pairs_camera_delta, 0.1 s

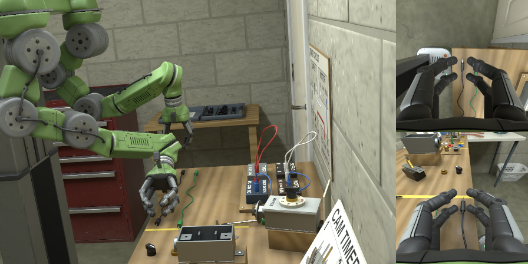R -109 206 1248, -4 63 -78, -99 8 12, 17, tips 18 -16 146, 18 16 147, -18 17 146, -18 -16 147. L -63 41 1610, 12 90 41, 99 -7 -15, 17, tips 18 16 146, 18 -16 146, -18 -17 147, -18 17 146. Base. Camera 544, -10 -96 -25

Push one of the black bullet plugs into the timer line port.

R: position x=+0 y=+6 z=+2 rotation rx=+0.0 ry=+0.0 rz=-0.1 grip=+1 thumb thumb_x=+0 thumb_y=+0 thumb_z=+0 index index_x=+0 index_y=+0 index_z=+0 middle middle_x=+0 middle_y=+0 middle_z=+0 ring ring_x=+0 ring_y=+0 ring_z=+0 | L: position x=+0 y=+0 z=+0 grip=+1 thumb thumb_x=+0 thumb_y=+0 thumb_z=+0 index index_x=+0 index_y=+0 index_z=+0 middle middle_x=+0 middle_y=+0 middle_z=+0 ring ring_x=+0 ring_y=+0 ring_z=+0 | base forward=+0 left=+0 turn_left=+0.0
